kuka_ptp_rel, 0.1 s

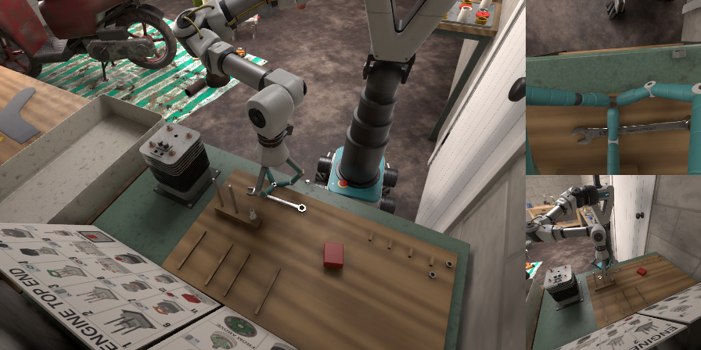R joints 57 61 -74 129 66 -88 21, 452 -242 -13, 0 1 -100, 70 71 1, 10, tips 0 -11 166, 10 5 167, -10 6 167. Torso joints 316. Base. Camera 905 -74 662, -57 -25 -78, -32 94 -7

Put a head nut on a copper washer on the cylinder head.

PTP_REL {A1 0.17, A2 0.06, A3 0.14, A4 0.24, A5 0.25, A6 -0.23, A7 0.12}
GRIP(0.0)
